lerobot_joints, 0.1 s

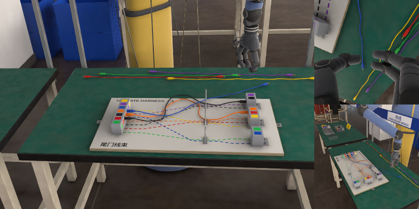R joints 78 25 -109 96 -68 -14 3, 698 -67 102, 0 -1 -100, -93 37 -1, 24, tips 0 -24 159, 15 23 160, -15 22 160. Torso joints 941. Base. Camera 1666 -1317 882, -68 51 -52, 62 78 -6
{"j1.pos": 78.4, "j2.pos": 24.7, "j3.pos": -108.8, "j4.pos": 96.2, "j5.pos": -68.4, "j6.pos": -13.7, "j7.pos": 2.7, "grip.pos": 16, "thumb_x.pos": 0.0, "thumb_y.pos": -24.3, "thumb_z.pos": 158.6, "index_x.pos": 15.2, "index_y.pos": 23.0, "index_z.pos": 160.0, "middle_x.pos": -15.2, "middle_y.pos": 22.4, "middle_z.pos": 160.4, "t1.pos": 940.6, "forward.pos": 0.0, "left.pos": 0.0, "turn_left.pos": 0.0}

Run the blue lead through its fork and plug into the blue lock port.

{"j1.pos": 77.2, "j2.pos": 20.9, "j3.pos": -108.2, "j4.pos": 92.0, "j5.pos": -67.7, "j6.pos": -13.1, "j7.pos": 0.9, "grip.pos": 16, "thumb_x.pos": 0.0, "thumb_y.pos": -24.3, "thumb_z.pos": 158.6, "index_x.pos": 15.2, "index_y.pos": 22.9, "index_z.pos": 160.0, "middle_x.pos": -15.2, "middle_y.pos": 22.3, "middle_z.pos": 160.4, "t1.pos": 940.5, "forward.pos": 0.0, "left.pos": 0.0, "turn_left.pos": 0.0}
